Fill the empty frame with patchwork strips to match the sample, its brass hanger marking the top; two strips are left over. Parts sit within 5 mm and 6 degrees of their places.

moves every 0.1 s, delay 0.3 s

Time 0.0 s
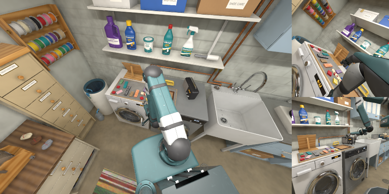C553 R500691363483588545476452585096t515488623i521606624m504606625e510575345

hold
B500500503
B500500512
B500500525
B500500537
R499500499 B500500548
B500500558
B500500566
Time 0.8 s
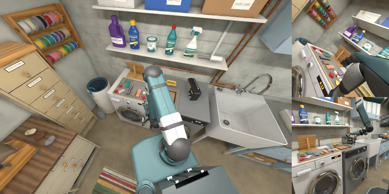C553 R500691363483588545476452585096t515488623i521606624m504606625e510575345

B500500572
B500500577
R499500500 B500500580
B499500584
B498500583
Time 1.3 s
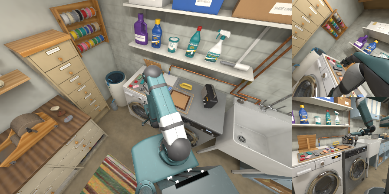C553 R500691363483588545476452585096t515488623i521606624m504606625e510575345

B499500578
R501499500500500500500 B500500571
B501500564
B501500555
B501500545
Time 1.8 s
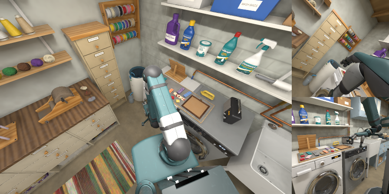C553 R500691363483588545476452585096t515488623i521606624m504606625e510575345

B501500533
R501500500 B501500521
B501500509
B505500502
R501500500 B512500499
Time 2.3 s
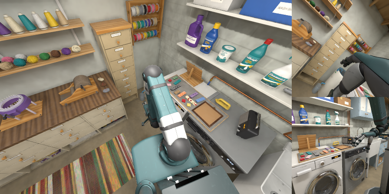C553 R500690363483588545476452585096t515488623i521606624m504606625e510574345

R500500501500500500500 B522500498
R500501502 B532500497
B541500497
B547500499
B554500499
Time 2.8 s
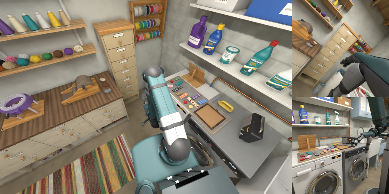C553 R500690364483588545476452584096t515488623i521606624m504606625e510575346

B559500500
B564500500
B568500500
B571500499
B572500499
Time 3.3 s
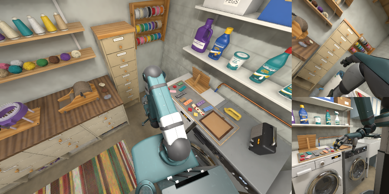C553 R500691363483588545476452585096t515488623i521606624m504606625e510575345

B572500498
B571500499
B567500499
B563500499
B558500499
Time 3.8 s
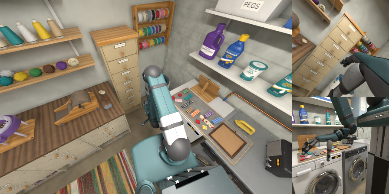C553 R500691363483588545476452585096t515488623i521606624m504606625e510575345

B551500499
B543500499
B535500499
B527500500
B518500500
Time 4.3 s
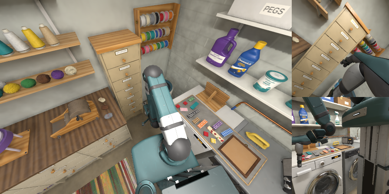C553 R500691363483588544476453585096t515488623i521606624m504606625e511575345

hold
B501500496
B499500489
B500500480
B500500470
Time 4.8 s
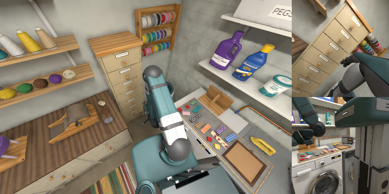C553 R500691363483588545476452585096t515488623i521606624m504606625e510575345

B500500461
B500500453
R501500500 B500500446
R501500501 B500500439
B500500433
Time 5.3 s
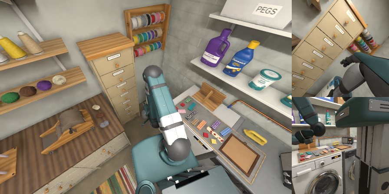C553 R500691363483588545476452585096t515488623i521606624m504606625e510575345

R501500500500500500500 B500500427
B500500423
B500500419
B500500417
B500500415
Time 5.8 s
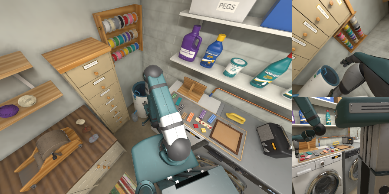C553 R501691364483588545476452585096t515488623i521606624m504606625e511575345

B500500415
B500500415
B500500417
B500500419
B500500423
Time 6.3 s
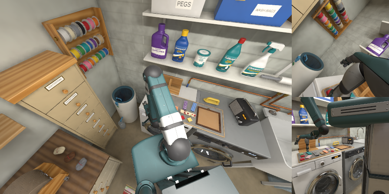C553 R501691363483588545476452585096t515488623i521606624m504606625e511575345

B500500428
B500500433
B500500439
B500500446
B500500455
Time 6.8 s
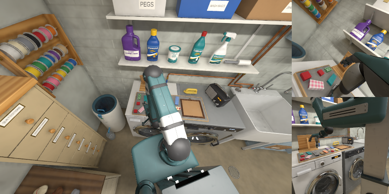C553 R501691363483588545476452585096t515488623i521606624m504606625e511575345

B500500462
B500500471
R499499500 B500500480
B500500489
R499500499
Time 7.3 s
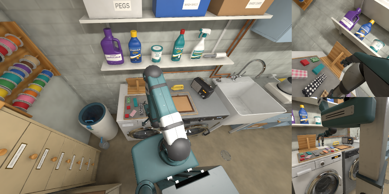C553 R501691363483588545476452585096t515488623i521606624m504606625e511575345

hold
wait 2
Rm500499500
Ri498500500m500485500
Ri496500500m500453485
Ri495500500m501444465
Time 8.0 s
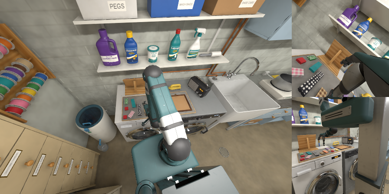C553 R500691363483588545476452585096t515488623i521606624m504606625e510575345

Rm502456453
Ri498500500m502481463
hold
Rm501499493
hold
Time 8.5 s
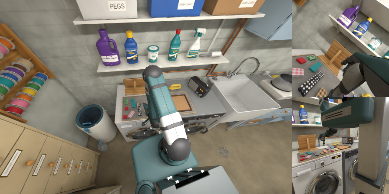C553 R500691363483588545476452585072t515488623i516604624m505546586e510575345

R499503502498501502500t500511501i499489501
R496508506494503505500
R491514511489506510500t500514501i500487501
R486518515484509514500t500512500i500488500
R484520518482511515500t500513500i500487500
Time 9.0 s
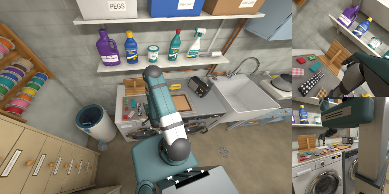C553 R500692364482588543478454586063t515493624i515599625m507544574e510575345

R484519519481512515500t500513500i500488500
R484517519481513515500t500506500i500495500
R485514518481514514500t501519498i502483498m500500498
R485511518481515513500t500502500i500495500m500499500
R485509519481516512500t501516497i502482497m500500498
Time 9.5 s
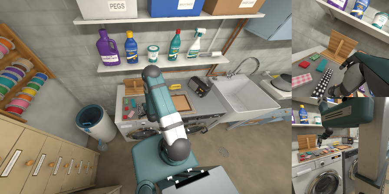C553 R492701372464591521504479598035t515512624i515580625m507544574e508573344

R486507519481517511500t500494501i499508501m500500501
R487505518482518510500
R487502518482519509500t499491501
R488501517482519508500
R488499517483520507500
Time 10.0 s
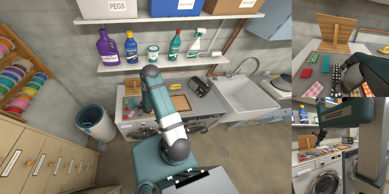C553 R483707381447585504533516593020t516522624i516570625m507544573e507571342

R489497518483521506500
R489494518484522505500
R490492518484522504500
R490491518484522503500
R490489518485522502500
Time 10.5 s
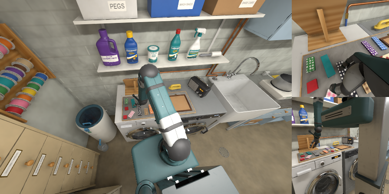C553 R475706390436577500558549565030t515516624i515579626m507544574e505570341

R490487519485523501500
R491484521486524500500
R491482524486524498500
R490480527486523497500
R490481534488520497500
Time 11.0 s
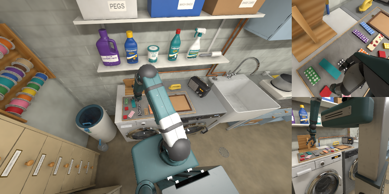C553 R470700400434575507574564521030t515516624i515579626m507544574e503571340

R491485544492515497500
R494491546496508498500
R498495540499503499500
R500497531
R500498523
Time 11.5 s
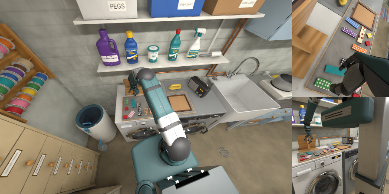C553 R465691418441580514578560482030t515516624i515579626m507544574e502584346

R500499515
hold
hold
hold
R500500500500500500500
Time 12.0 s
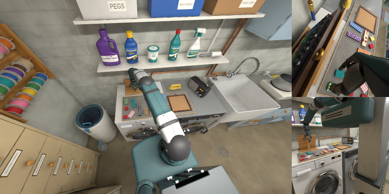C553 R465690431442580514578560481030t515516624i515579626m507544574e503596349

hold
hold
R500500489t500501500i500499500
R499501476
R500500461
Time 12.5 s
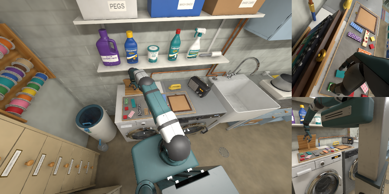C553 R465690431442580514578560481030t515516624i515579626m507544574e503596349

R502502451501497500500
R500504450504489501500
R497507454506482502500
R493509465508477502500
R491509475509475502500
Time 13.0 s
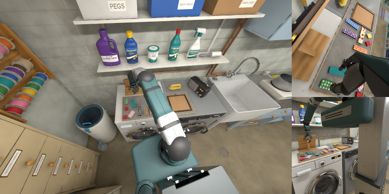C553 R465691414441579514578561484029t515516624i515578626m507544574e502576343

R490509482509474501500
R490508484510474501500
R490507487511474500500
R491507489511475500500
R491507490511475499500
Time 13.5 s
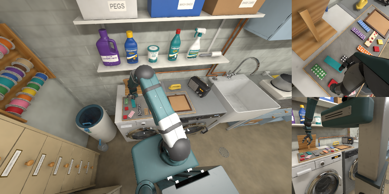C553 R461696398435576499573563528029t515517624i515578626m507544574e500569338

R491507490512475498500
R491506491512476498500
R492505492513476497500
R492505492514476497500
R492506493514477496500
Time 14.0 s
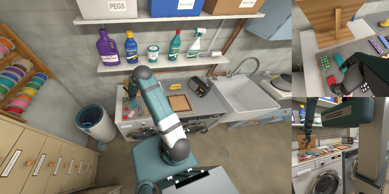C553 R456699392440579486551551569029t515517624i515578626m507544574e497569337

R493507493514477496500
R494507493514477495500
R494508493515478494500
R494509494516478494500
R493515496516479494500
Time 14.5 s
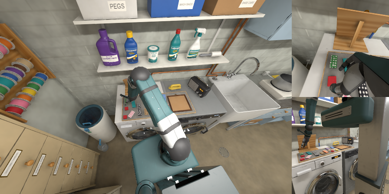C553 R453703388454587483518528594029t515517624i515578626m507544574e495571336

R491521499515481494500
R492527503509488496500
R493529506
R495525506
R497518504
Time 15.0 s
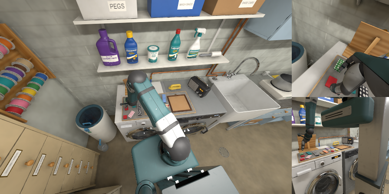C553 R450711387469595493483501598029t515517624i515578626m507544574e490581338

R499510502
hold
hold
hold
R501506499501499499500
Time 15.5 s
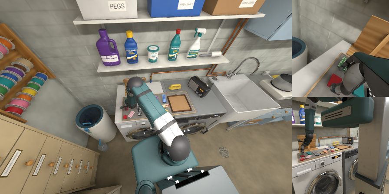C553 R448721389470595494481500598029t515517624i515578626m507544574e489589340

R501512499501498498500
R500514499
R500512500500499499500
R500511500
R500510500
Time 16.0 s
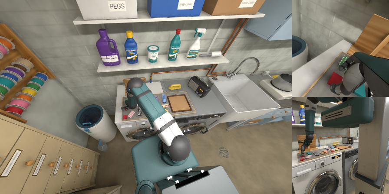C553 R448724389471596494480500598029t515517624i515578626m507544574e488592341

R501507500
R501503500
hold
hold
R500501500t500504500i500495500
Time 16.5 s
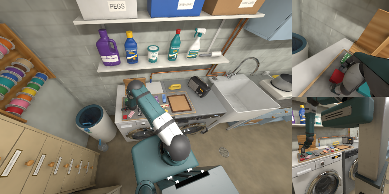C553 R448728389472596494479500598029t516516624i515578625m507544574e488596342

R500499500
R501498500t500504500
Rt500504500i500495500
R500499500i500495500
Rt500499500i500499500
Rt500503499i500496499m500500499
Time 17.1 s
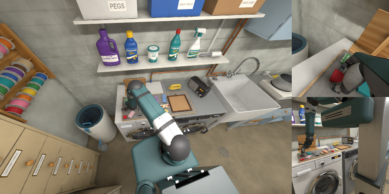C553 R448728389472596494479500598023t516520624i515573626m507544574e488595341

Rt500505499i500496499m500500497
R501498500t500507499i500495499
R501489500m500500497
R503480500m500500497
R519481501501501498500i501495499m500500497
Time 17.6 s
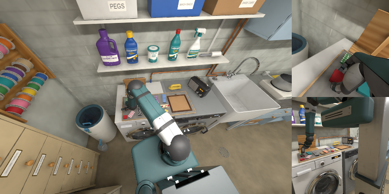C553 R448727389472596494479500598022t515520624i515571625m507544572e488595341

R537487502501502496500m500500497
R549493502501503495500
R553497503501504495500
R556499503501504494500
R556498503501504494500
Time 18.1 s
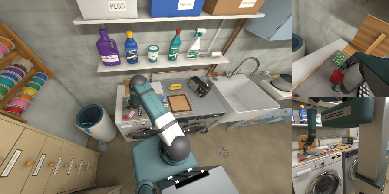C553 R461720390476597496481500598022t515521624i515571625m507544567e495585343

R557498503500504494500
R557499503500504494500
R557499504500504494500
R558499504501505494500
R558498503501505494500
